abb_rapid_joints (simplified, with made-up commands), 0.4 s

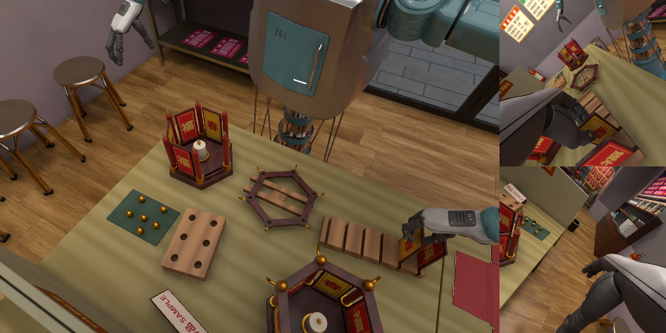R joints 19 105 -24 133 64 -46 54, 400 -380 1035, 0 0 -100, 100 0 0, 96, tips 15 -12 123, 24 105 124, 6 106 125. L joints 72 96 -92 86 136 -63 -98, 320 516 926, 0 0 -100, -37 93 0, 18, tips 15 -31 125, 23 -63 126, 7 -64 126. Torso joints 340. Base. Camera 762 377 1500, -47 -38 -80, -66 75 3
T_ROB_R: MoveAbsJ [19.1,105.0,-23.7,132.9,63.8,-46.3,53.6], v10, fine, tool0;
T_ROB_R: g_MoveTo 96.0;
T_ROB_R: Set_thumb [15.1,-12.0,123.1];
T_ROB_R: Set_index [24.0,105.4,124.3];
T_ROB_R: Set_middle [6.2,106.3,125.3];
T_ROB_L: MoveAbsJ [71.6,96.0,-91.7,86.3,135.6,-63.4,-97.6], v10, fine, tool0;
T_ROB_L: g_MoveTo 17.9;
T_ROB_L: Set_thumb [15.2,-30.6,124.9];
T_ROB_L: Set_index [23.5,-63.2,125.5];
T_ROB_L: Set_middle [6.8,-63.7,125.8];
Set_torso [339.7];
Set_base [0.0,0.0,0.0];

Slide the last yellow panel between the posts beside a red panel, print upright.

T_ROB_R: Set_index [24.1,105.5,124.3];
T_ROB_R: Set_middle [6.1,106.3,125.3];
T_ROB_L: MoveAbsJ [71.6,96.0,-91.7,86.4,135.6,-63.3,-97.6], v10, fine, tool0;
T_ROB_L: g_MoveTo 4.8;
T_ROB_L: Set_thumb [15.2,-37.6,124.9];
T_ROB_L: Set_index [23.5,-57.2,125.6];
T_ROB_L: Set_middle [6.8,-57.8,125.8];
